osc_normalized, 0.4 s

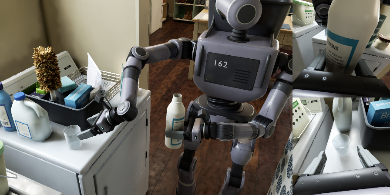R 612 -469 108, 16 -82 -54, -98 -21 2, 88. L 467 -161 109, 9 -98 -18, -100 -9 0, 70. Camera 1235 63 738, -78 -34 -52, -41 91 1

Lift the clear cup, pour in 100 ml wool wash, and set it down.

[0.008, -0.029, -0.025, 0.000, -0.007, -0.046, -0.88, 0.000, 0.000, 0.000, 0.000, 0.000, 0.000, -0.40]
